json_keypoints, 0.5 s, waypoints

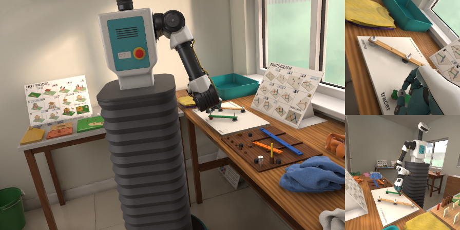R 313 -350 54, -1 11 -99, 77 -63 -7, 6, tips 17 31 107, 18 61 108, 7 44 69, -10 41 62, -21 40 56. Base. Camera -1263 -150 634, 94 1 -34, -3 -99 -12
{"arm": {"points": [313.7, -362.6, 173.2, 302.8, -341.7, 54.9, 322.9, -358.3, 53.0], "thumb": [17.4, 31.1, 106.9], "index": [17.9, 60.8, 108.1], "middle": [6.7, 43.6, 69.2], "ring": [-9.7, 41.2, 61.7], "little": [-21.3, 39.9, 56.2]}, "base": [0.0, 0.0, 0.000]}

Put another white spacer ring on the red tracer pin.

{"arm": {"points": [313.9, -362.5, 155.6, 304.1, -342.5, 37.1, 321.9, -357.3, 35.4], "thumb": [17.3, 32.4, 105.9], "index": [17.9, 57.4, 107.2], "middle": [6.7, 43.7, 69.1], "ring": [-9.8, 41.0, 61.8], "little": [-21.1, 39.8, 56.2]}}
